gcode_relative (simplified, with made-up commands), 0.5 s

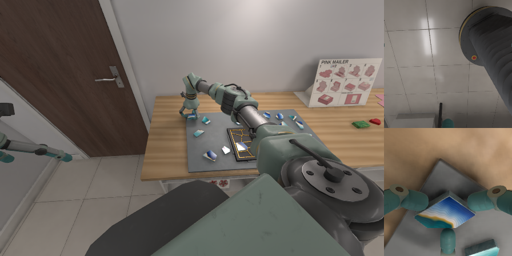R 632 -358 19, 0 0 -100, -40 -92 0, 46, tips 0 -31 133, 27 15 132, -27 15 132. L 395 221 316, 0 0 -100, 0 -100 0, 142, tips 0 82 147, 71 -41 147, -71 -41 147. Base. Head -31 48. Camera 95 -41 612, 57 -34 -75, -51 -86 0

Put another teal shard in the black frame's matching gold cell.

T1 G91 G1 X-0.4 Y-0.2 Z0.2 A0.0 B0.0 C0.0 S33.4
T1 M100 (thumb) 0.0 7.8 0.1
T1 M100 (index) -5.8 -2.6 0.1
T1 M100 (middle) 5.8 -2.9 0.1
